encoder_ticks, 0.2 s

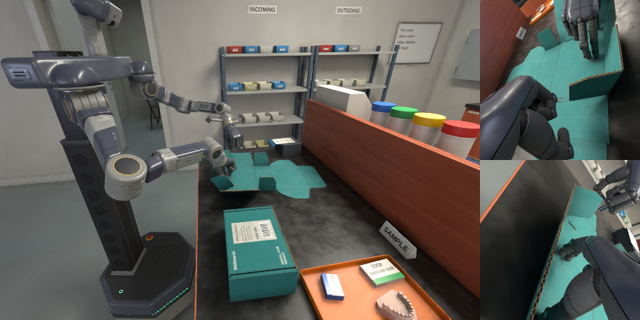R joints 42 62 -96 89 80 -46 -51, 483 -45 836, 24 2 -97, 4 100 3, 92, tips 15 -7 124, 24 100 125, 6 99 125, -10 40 66, -22 40 59. L joints 61 63 -90 90 88 -54 -38, 504 174 880, 5 -8 -100, -52 85 -10, 4, tips 17 -24 106, 21 -42 63, 6 -44 74, -10 -40 66, -21 -39 60. Torso joints 581. Base. Camera 568 -870 1337, -3 90 -44, 100 2 -2
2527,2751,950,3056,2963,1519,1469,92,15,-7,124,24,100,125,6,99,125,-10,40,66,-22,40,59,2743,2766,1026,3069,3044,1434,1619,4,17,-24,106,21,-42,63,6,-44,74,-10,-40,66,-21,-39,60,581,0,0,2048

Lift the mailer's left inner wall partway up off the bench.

2532,2739,930,3042,2957,1543,1451,77,23,6,126,25,92,126,7,100,125,-10,40,65,-21,40,59,2698,2798,1068,2918,3164,1307,1373,4,17,-24,106,21,-42,63,6,-44,74,-10,-40,66,-21,-39,60,579,0,0,2048
